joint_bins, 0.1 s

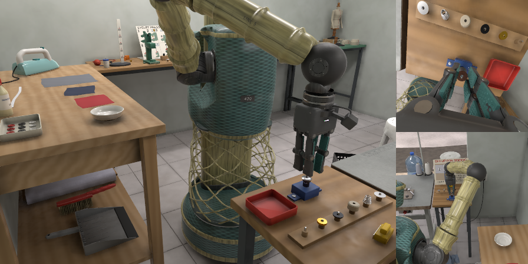R joints 131 16 43 91 -46 -64 28, 790 -36 84, 0 0 -100, 34 -94 0, 20. Torso joints 405. Base. Camera 1363 -382 420, -92 13 -38, 15 99 -1

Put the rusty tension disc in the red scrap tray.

129 130 128 126 128 125 125 28 127 128 128 128
